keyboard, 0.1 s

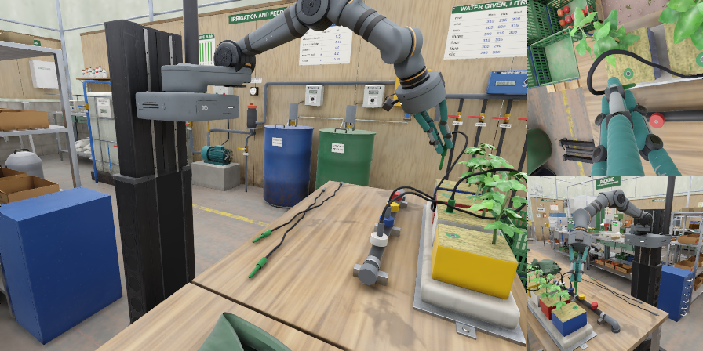R 486 105 769, 58 80 16, 0 20 -98, 15. Base. Camera 320, 1 25 97, 100 -2 0

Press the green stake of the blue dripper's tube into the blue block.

> d7 f5 w2 i2 e1 l2 x14
